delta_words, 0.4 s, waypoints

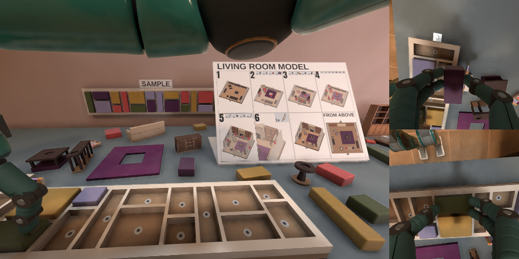R -251 173 127, 0 100 1, -100 0 -3, 50, tips 0 -34 145, 12 33 146, -12 33 146. L -450 125 206, 0 100 1, -16 -1 99, 30, tips 0 24 145, 12 -24 146, -12 -24 146. Base. Camera 228, 0 33 94, 100 0 0

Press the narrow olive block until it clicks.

R down 16 close 16t500506500i500495500m500495500 L right 0 close 15t500486496i500512496m500511497
